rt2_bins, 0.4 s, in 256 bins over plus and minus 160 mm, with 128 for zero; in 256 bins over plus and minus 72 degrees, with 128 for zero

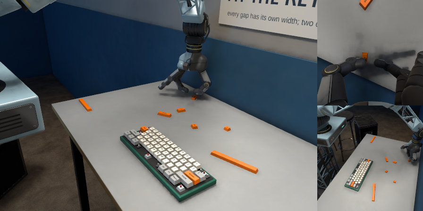R 812 57 24, -1 0 -100, -39 92 0, 19, tips 0 -23 158, 30 125 157, 0 20 160, -30 125 157. Camera 46 -631 437, 59 69 -42, 76 -65 1

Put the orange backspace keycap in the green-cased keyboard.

0 129 127 127 128 128 128 223 128 128 128 128 128 128 128 128 128 128 128 128
